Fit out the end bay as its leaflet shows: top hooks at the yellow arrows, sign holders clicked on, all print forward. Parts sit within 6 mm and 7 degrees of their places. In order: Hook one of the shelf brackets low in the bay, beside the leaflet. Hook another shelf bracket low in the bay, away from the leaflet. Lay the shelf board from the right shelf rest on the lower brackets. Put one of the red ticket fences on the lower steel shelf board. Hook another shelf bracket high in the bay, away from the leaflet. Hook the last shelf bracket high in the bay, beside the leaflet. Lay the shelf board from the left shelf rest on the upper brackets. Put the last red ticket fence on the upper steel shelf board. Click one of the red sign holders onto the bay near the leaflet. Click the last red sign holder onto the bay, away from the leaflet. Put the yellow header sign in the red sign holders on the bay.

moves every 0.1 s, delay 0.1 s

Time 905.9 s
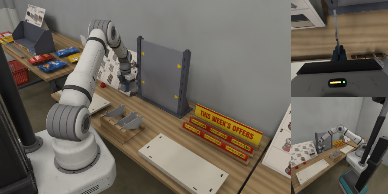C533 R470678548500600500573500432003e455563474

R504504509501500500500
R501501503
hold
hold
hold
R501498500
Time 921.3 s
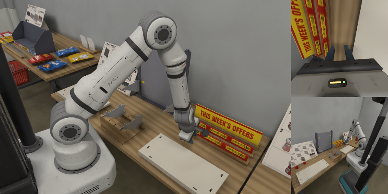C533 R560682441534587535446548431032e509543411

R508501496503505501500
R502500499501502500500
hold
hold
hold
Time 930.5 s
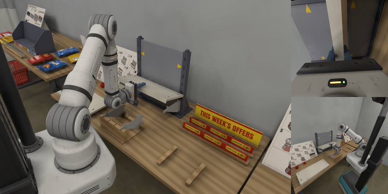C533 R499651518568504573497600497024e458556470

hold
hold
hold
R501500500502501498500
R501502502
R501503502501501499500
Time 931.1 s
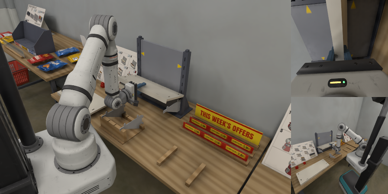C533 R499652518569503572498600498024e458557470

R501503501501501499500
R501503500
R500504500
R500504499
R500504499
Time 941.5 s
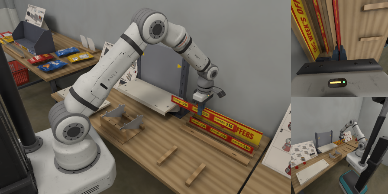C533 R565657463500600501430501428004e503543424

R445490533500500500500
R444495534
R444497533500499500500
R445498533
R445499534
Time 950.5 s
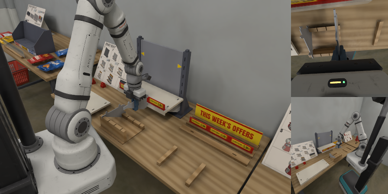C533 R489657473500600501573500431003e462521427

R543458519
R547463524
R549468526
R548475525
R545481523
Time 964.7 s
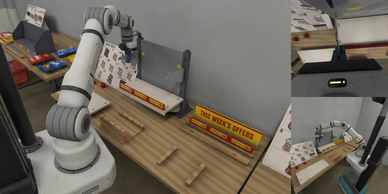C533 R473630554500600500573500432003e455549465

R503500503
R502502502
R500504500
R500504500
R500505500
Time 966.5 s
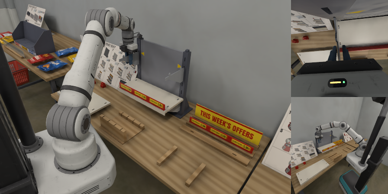C533 R475633555500600501572500431018e456551467

R471495467
R465495462501500500513
R462498464503503503500
R462502471507507505500
R466509485511512508500
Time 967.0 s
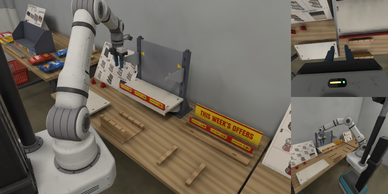C533 R459632539499600503571503430032e448535453

R470515498515516511500
R473521508517518512500
R475524514517518511500
R476526520516520510500
R478528524514521509500
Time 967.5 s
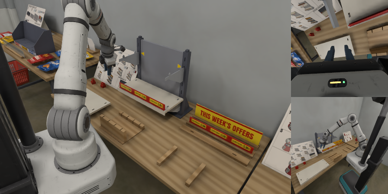C533 R442641539487594532546535418032e444529446

R482526522511519507500
R485521520509516505500
R486518519507515504500
R486522521506518503500
R484528526505522503500
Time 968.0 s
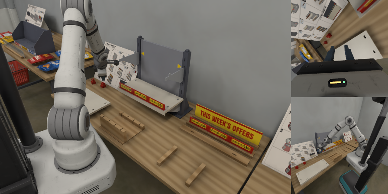C533 R433654550491584554512555417032e438536455

R484528526504523502500
R487523522502520500500
R489518517500517500500
R489518517499517500500
R486522523498522500500
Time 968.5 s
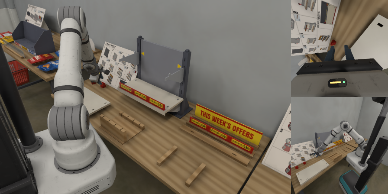C533 R426667561510581558480559422032e428550467

R482526526497525501500
R481526525495525501500
R483522521495522501500
R487516515496517502500
R491511510497511501500
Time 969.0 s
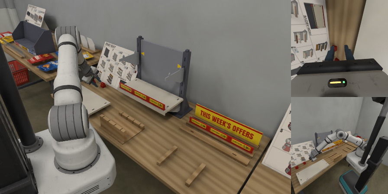C533 R418680574531585542448553433032e417572478

hold
R499501501500501500500
hold
hold
hold
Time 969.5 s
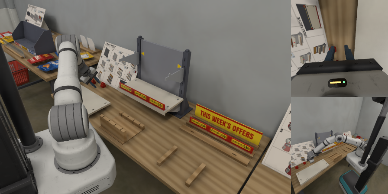C533 R415683576534587537440550437032e415580480

R500513500
R499525498
R493525491
R486514484
R481506479
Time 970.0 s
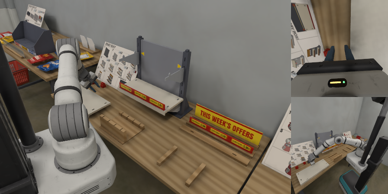C533 R413691574534587537441550437032e414584481

R480503478
R482503479
R485501482
R493490491
R498477498501500498500
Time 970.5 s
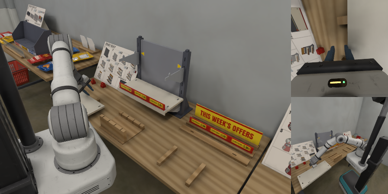C533 R404691564534586537441550437032e408579478

R493472492506502491500
R482476481511502485500
R468484470515502481500
R461489462517502480500
R457494457518501480500
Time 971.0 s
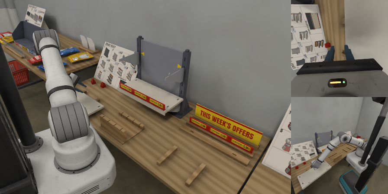C533 R395680555553569549453572450032e397572471

R456496455519500481500
R458500455520499481500
R460504456522499480500
R465513460523498480500
R473522466523498480500
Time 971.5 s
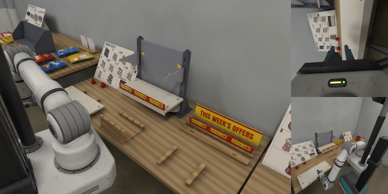C533 R372679532570524567484597481032e370585457

R485531478522498481500
R494535489520497483500
R501531495516497487500
R504522499511498491500
R504511501
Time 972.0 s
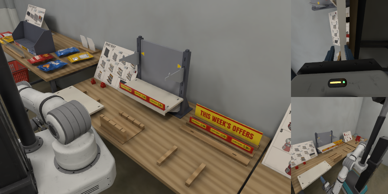C533 R366695523567479571514598516032e362624452

R502504500502500499500
hold
hold
hold
R508497508500500499500
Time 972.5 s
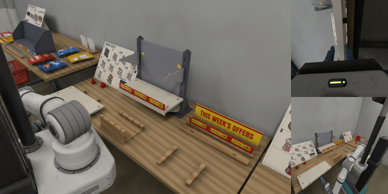C533 R367696523567475570516597519032e364631452

R516495517
R520494521
R519493521
R517492519
R514494515
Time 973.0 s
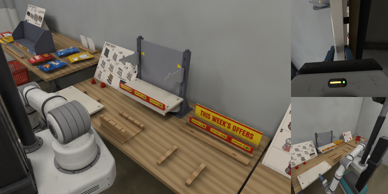C533 R375693532566474570517597519032e368628458

R508497508
R502499503
hold
R500500500500500500479
hold
hold
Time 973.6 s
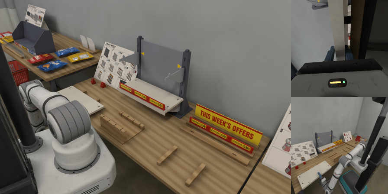C533 R378692536566475570517597519032e371627460

hold
hold
R500498500
hold
hold
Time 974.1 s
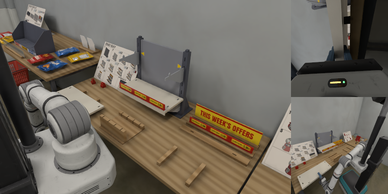C533 R378693535566475570517597519024e371627460

hold
hold
hold
R500498500
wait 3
R501487499
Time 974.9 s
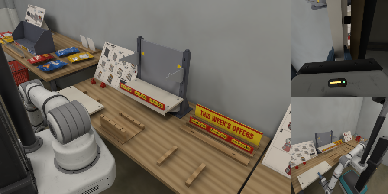C533 R378692536567475570516597518024e371626460

R502475499
R506464498
R512459496
R518453493
R523451491
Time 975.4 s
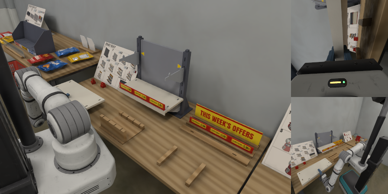C533 R382677534566476571516597518024e371611462

R527452489
R529454489
R531454488501502499500
R531455487
R531455487
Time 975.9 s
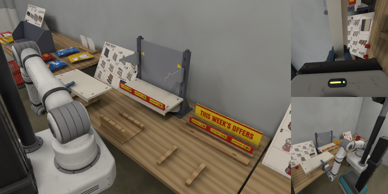C533 R397652528567476571516597517024e377582462

R532456487
R532456487501501500500
R533457487
R534457488
R535459489
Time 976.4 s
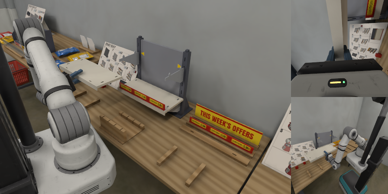C533 R414630521567477571515597517024e389557457

R537461489
R539463490501502499500
R542466492
R545469494
R548474497
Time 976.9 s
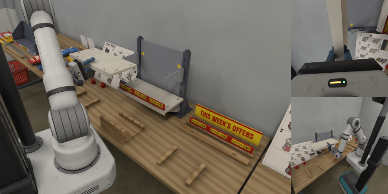C533 R435611516568477570516597517024e407537449

R550479499
R551485501
R552489503501501500500
R553493504
R553497504501500500500
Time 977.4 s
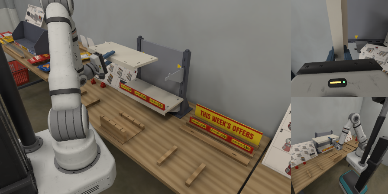C533 R463602516568478570515597516024e427528444

R552501504
R549503503
R541505502
R533507501500500499500
R525508500
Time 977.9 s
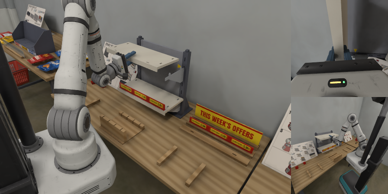C533 R488604517567478571515598516024e444529446

R519508498
R514509497
R511507498
R507503498
R502500499502500499500
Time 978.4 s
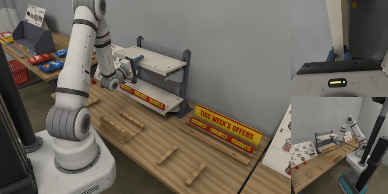C533 R497609516567478571515598516024e452532449

hold
hold
hold
R500499500502500498500
R501501501
R502503502502500498500
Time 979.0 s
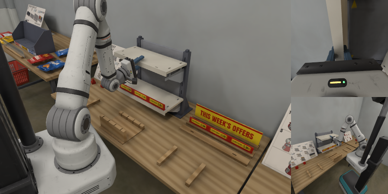C533 R497610516567477571515597517024e453534450

R501503501
R500503500502499499500
R500503500
R500504500
R500504500
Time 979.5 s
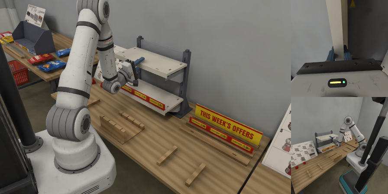C533 R498612517566475571516597519024e454536453

R499504500
R500503499
R500504500
R500504500
R500504500
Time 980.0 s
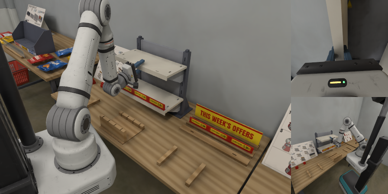C533 R498615517566476571516597518024e455539456

R500503500
hold
hold
hold
R500499500501500499500
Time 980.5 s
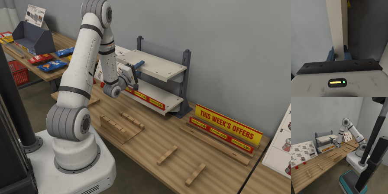C533 R498617517566473571518596520024e455541458

hold
hold
hold
hold
hold
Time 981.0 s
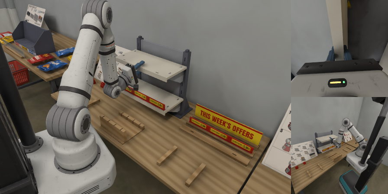C533 R498617517566473570518596520024e456542458

R500499500500500500522
hold
hold
R500500499500500500500
R500500499
hold
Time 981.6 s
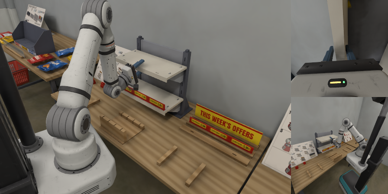C533 R498617517566473570518596520044e456541458

hold
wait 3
R500501500498500502500
hold
hold
R500501500
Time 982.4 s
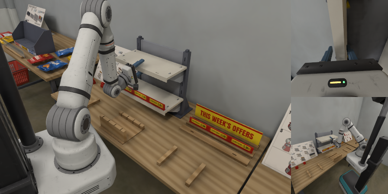C533 R498617517566475571516597519046e455540457

hold
R499500499
R492503491
R483506482
R476509473
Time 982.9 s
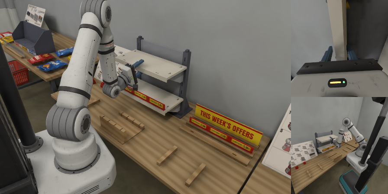C533 R497618516566476571516597518046e454541458

R474512469499501501485
R486518473494505504500
R501523479489510507500
R516530480484513511500
R524535479481514513500
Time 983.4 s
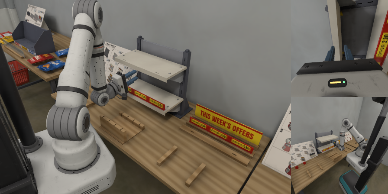C533 R488626502572486568511599509031e446542460

R532538477480513515500
R537539475479511517500
R542537472480508518500
R545534470481505518500
R548530469483503517500
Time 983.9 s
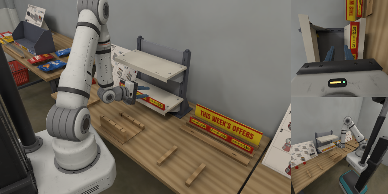C533 R506646489582530548481595474031e456536453

R549525469485501516500
R549522470486500516500
R550520471488498516500
R551519475489497516500
R552519478489497517500
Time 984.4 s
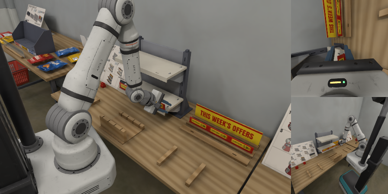C533 R533660472568564535455575451031e479532435

R553519484490496517500
R554518489491496517500
R555517493490497518500
R556516496490498518500
R556516499489498518500
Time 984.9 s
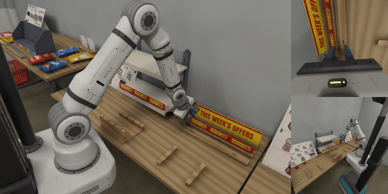C533 R562670464542588525439547436031e498539424

R555516500488498518500
R551515502488499517500
R546514503489499516500
R536511502492499513500
R525508501494500509500
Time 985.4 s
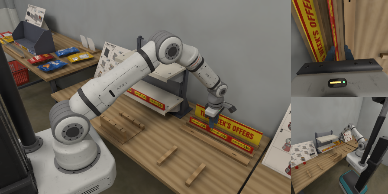C533 R590679464509599506432511428031e518565427

R513503501497500504500
R504500501499500501500
hold
hold
R500500501
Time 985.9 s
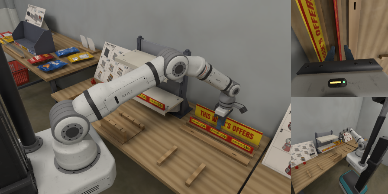C533 R597681464500600500431500427031e524578428

hold
hold
R500510501500500500487
R500521501
R501528501
R501527500
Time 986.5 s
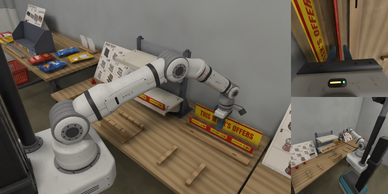C533 R597686464500600500431500427020e525581429

R500523500
R500517500
R500509500
hold
hold
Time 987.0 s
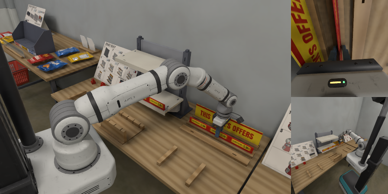C533 R598696464500600500431500427018e526589429

R499500500500500500482
hold
hold
R500499500
hold
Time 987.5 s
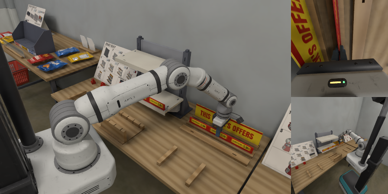C533 R597697464500600500431501427004e526589429

hold
R499486499
R497472498500499500500
R489458495500496500500
R479452491500494500500
R470449488500493500500
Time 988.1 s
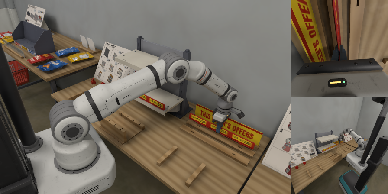C533 R595686463501600501433501426004e524579428

R464452486500492500500
R460455486500492501500
R457457486499493501500
R454459488499495501500
R452461491499496501500
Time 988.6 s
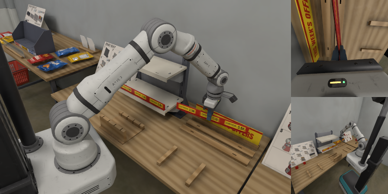C533 R576661457501600501444501417004e508548422

R450462495500497501500
R449463498500498501500
R449464502
R449465506
R449466511500501501500
